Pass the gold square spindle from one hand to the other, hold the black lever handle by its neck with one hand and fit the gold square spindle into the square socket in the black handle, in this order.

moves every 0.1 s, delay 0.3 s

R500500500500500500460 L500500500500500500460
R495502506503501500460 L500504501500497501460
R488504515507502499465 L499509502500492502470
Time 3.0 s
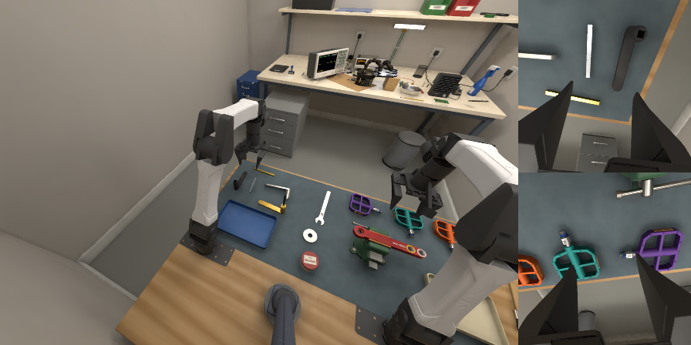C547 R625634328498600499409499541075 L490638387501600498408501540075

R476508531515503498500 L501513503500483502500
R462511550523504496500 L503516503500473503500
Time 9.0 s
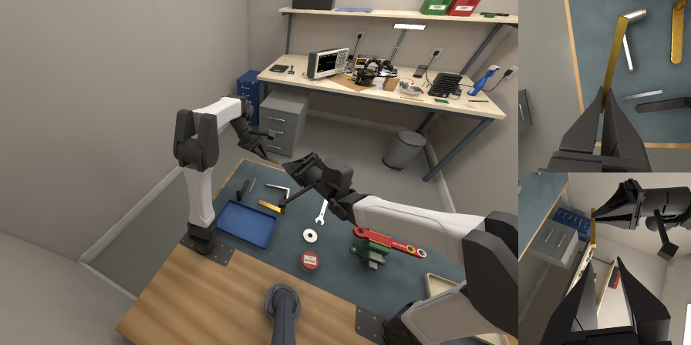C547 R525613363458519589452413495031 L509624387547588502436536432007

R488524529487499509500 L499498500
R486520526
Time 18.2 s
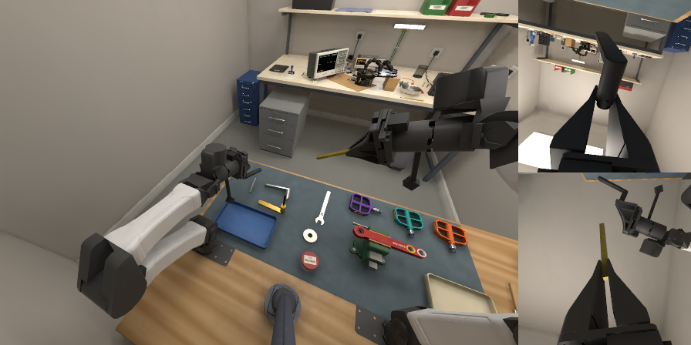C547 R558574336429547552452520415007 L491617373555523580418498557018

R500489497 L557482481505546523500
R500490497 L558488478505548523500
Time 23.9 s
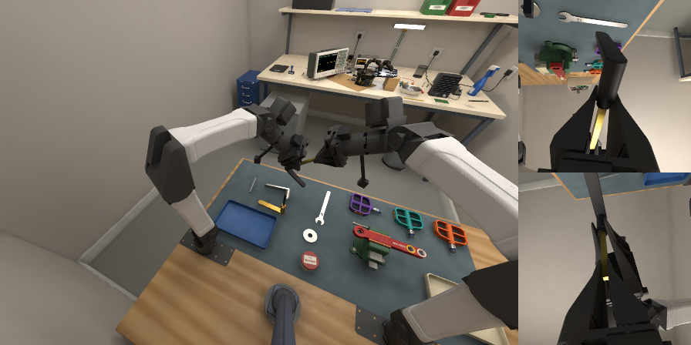C547 R546596352424550541455505411007 L539606358581558490533470590018

R500510502 L508480499504503492500
R505504496498500500500 L507480500
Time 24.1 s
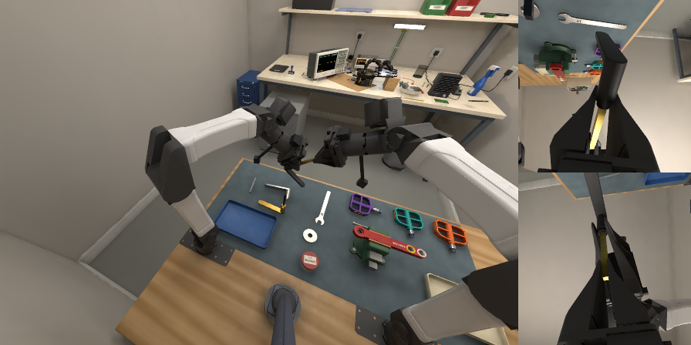C547 R546597353424550541455505411007 L539606358581558490532470590018

R512497489500499501500
R522496483
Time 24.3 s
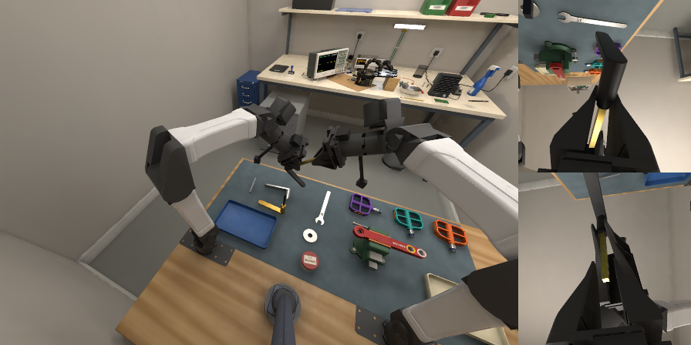C547 R545598352424551541455505411026 L540606358581557490533470589018

R531497476 L506481500504502494500
R541496472
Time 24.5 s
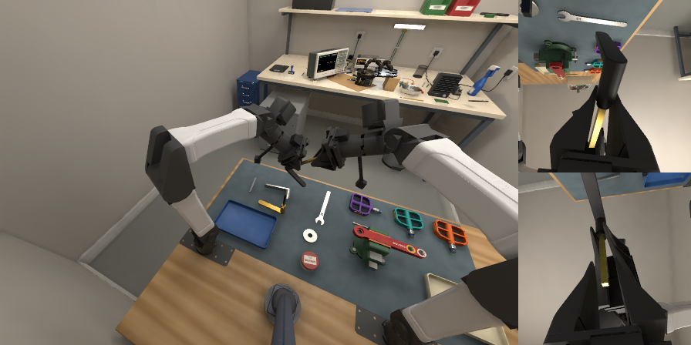C547 R546598353424551541455505411026 L540606358581557490533469589018

R545495470 L505483501504501494500
R547497468 L498488506503495496500
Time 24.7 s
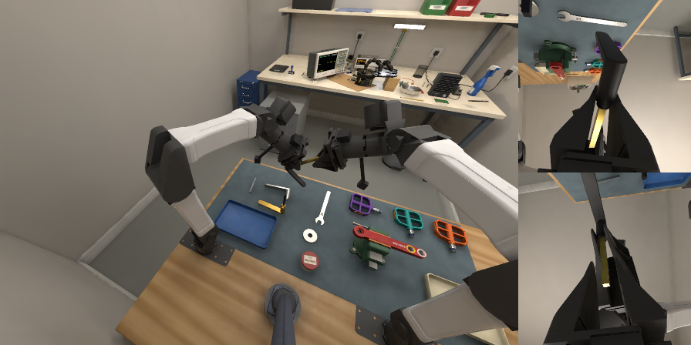C547 R548598352424551541455504411026 L540606358581557490533469589018

R547498468 L489494513502488498500
R540494469501495501500 L477499523500477499500
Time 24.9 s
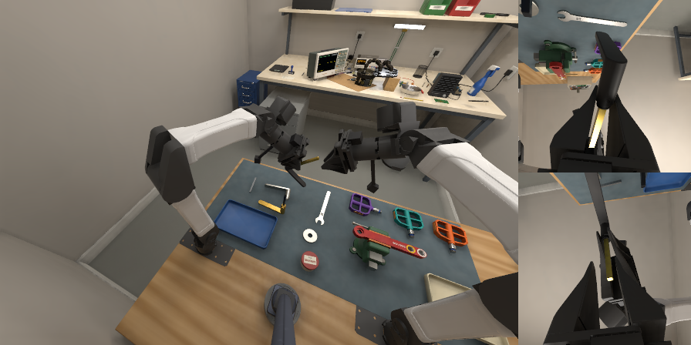C547 R555598349425551543453505412026 L540606358581557490533469589018

R530489472503495501500 L465503531499467500500
R517487477 L457504538498458499500
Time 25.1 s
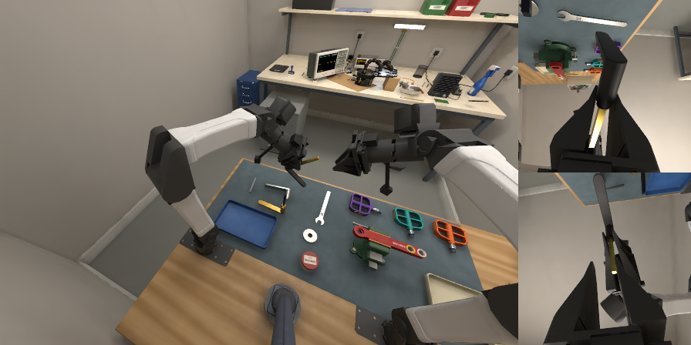C547 R563597346426551544452506412026 L539606358582557490532470590018

R507485482504495502500 L453502541498452497500
L452500540498450494500
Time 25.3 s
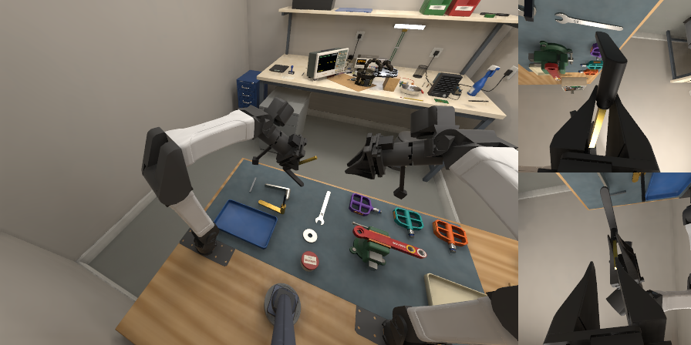C547 R571597344426551544452505413026 L536607360581558496525471592018

R499487491 L450499539498448492500
L449498537499447489500
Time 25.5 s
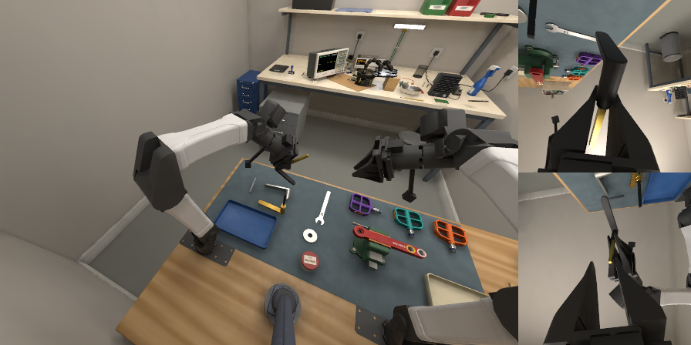C547 R574597341426551543453505412026 L529610364579561510508474596018

L449498535500447487500
L448497532502447485500
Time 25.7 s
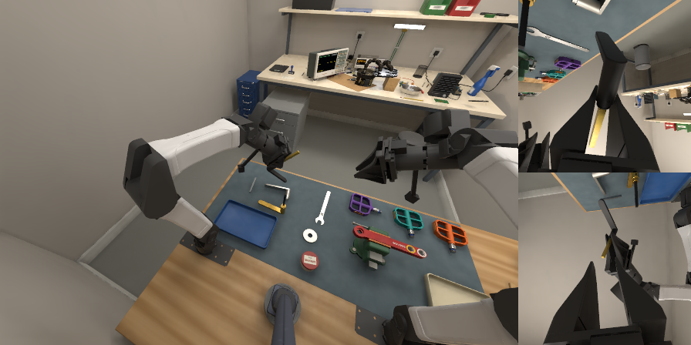C547 R574597340425551542454505411026 L522612368575561525487476596018

L448496530503448483500
L448495528505448480500
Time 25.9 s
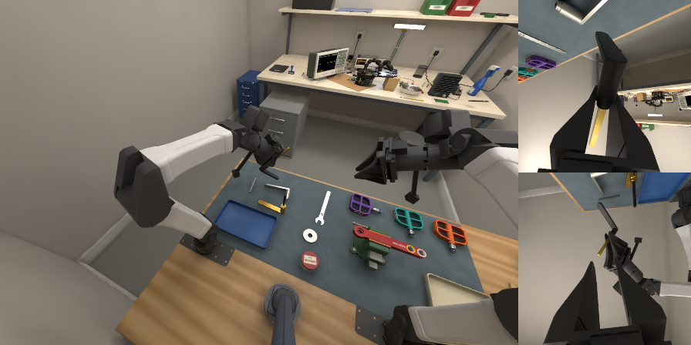C547 R574597339424550541455505411026 L514614372568561541464479591018

L448495526506449479500
L450497523508451478500
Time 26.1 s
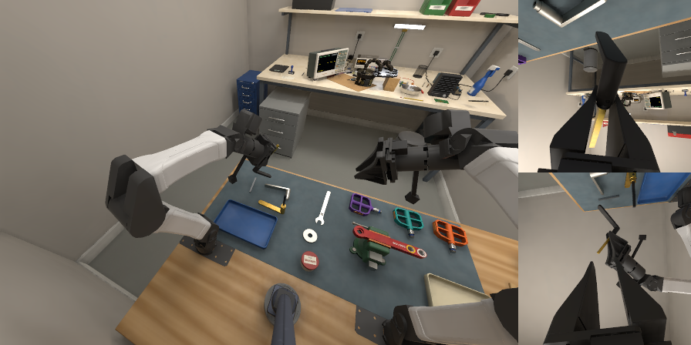C547 R574597339424550541455505411026 L506615375559559555443482580018

L454500521509454478500
L463505518509462480500
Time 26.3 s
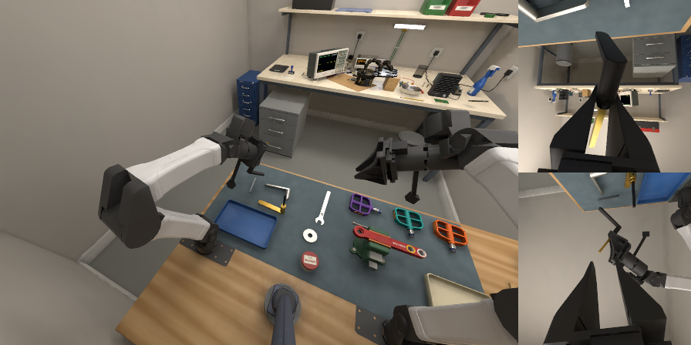C547 R574597339424550541455505411026 L498617378548556567426486565018

L472510515509471484500
L484514514508480488500
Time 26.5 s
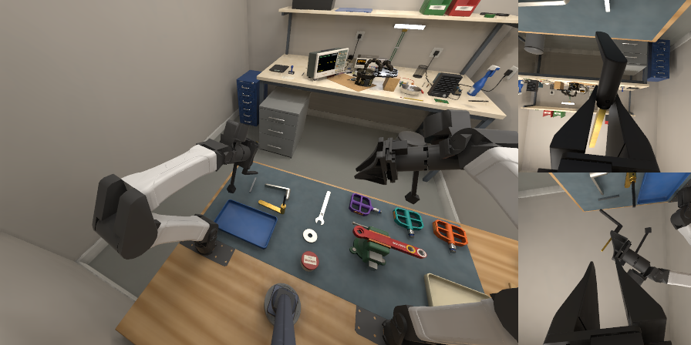C547 R574597339424550541455505411026 L491619380536552577412491547018

L492515513507487492500
L498508512506492494500
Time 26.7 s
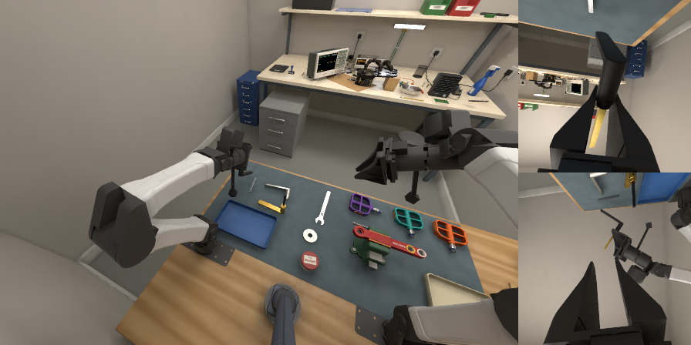C547 R574597339424550541455505411026 L485622381526550583405497531018

L501500513
hold
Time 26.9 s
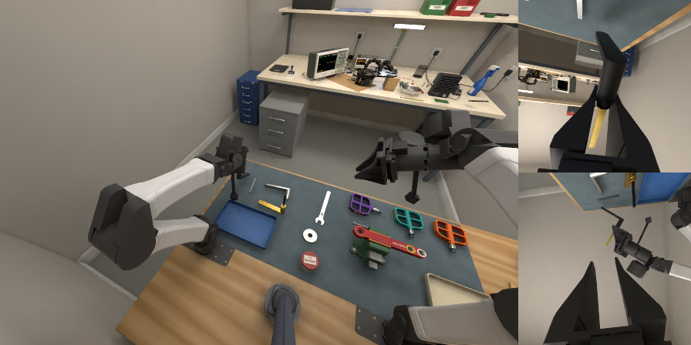C547 R574597339424550541455505411026 L482627381520549585403500523018

L501491510
hold
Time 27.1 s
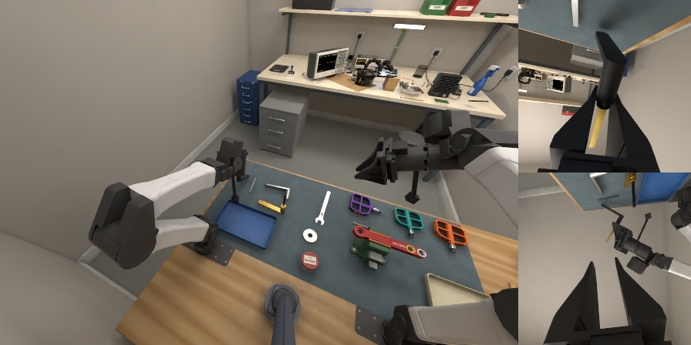C547 R574597339424550541455505411026 L482630381518549585402501520018

hold
hold
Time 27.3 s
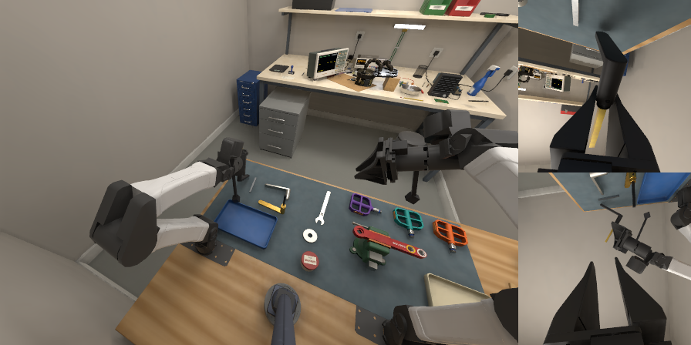C547 R574597339424550541455505411026 L482630382518548586402502520018

L499500501504498498508
L499506496
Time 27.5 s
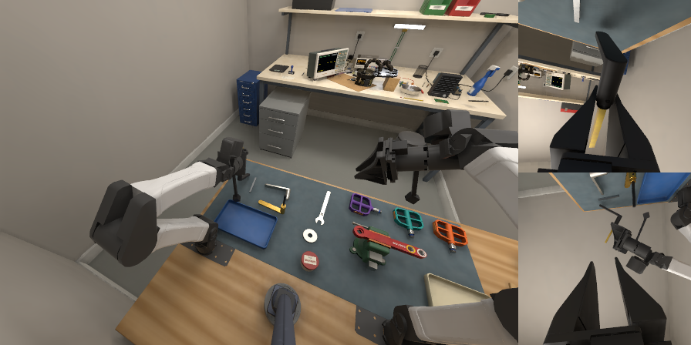C547 R574597339424550541455505411026 L483630382518547587402502520018

L498514489
L496518485505498497500
L496522482
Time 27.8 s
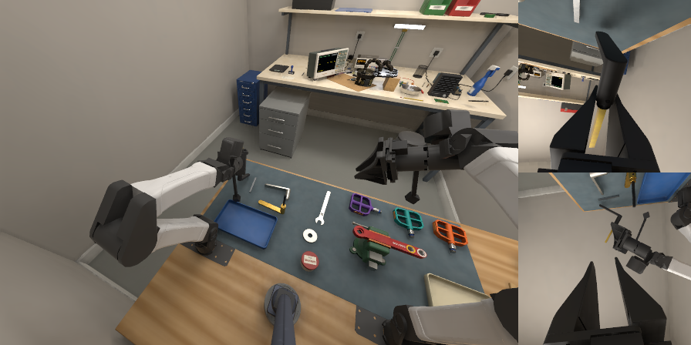C547 R574597339424550541455505411026 L482630382518547587402502520018

L496526481505498497500
L497526484
